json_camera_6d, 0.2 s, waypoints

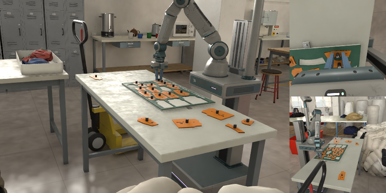R 99 -126 2023, -3 95 30, 89 -11 43, 24. Base. Camera 1329, 4 -95 -30
{"arm": {"position": [0.099, -0.126, 2.023], "rotation": [-0.446, -0.278, 0.851, 0.894, -0.107, 0.435], "gripper": 0.024}, "base": [0.000, 0.000, 0.000]}

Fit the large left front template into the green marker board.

{"arm": {"position": [0.097, -0.141, 2.019], "rotation": [-0.450, -0.282, 0.847, 0.892, -0.109, 0.438], "gripper": 0.024}, "base": [0.000, 0.000, 0.000]}
